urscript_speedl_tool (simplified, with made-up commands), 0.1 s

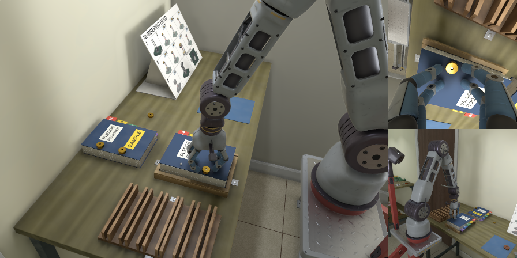R 69 666 627, -1 100 8, -100 -1 -9, 35, tips 18 -26 146, 18 25 146, -18 24 147, -18 -24 146. Base. Camera 747, 3 65 76, 100 -5 0

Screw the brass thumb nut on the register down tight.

speedl(in_tool([0.002, -0.003, 0.002, 0.01, 0.00, 0.18]), a=5)
rq_move(216)
set_thumb([0.000, 0.035, 0.000])
set_index([0.000, -0.036, 0.000])
set_middle([0.000, -0.034, 0.000])
set_ring([0.000, 0.032, 0.000])
set_base([0.000, 0.000, 0.00])
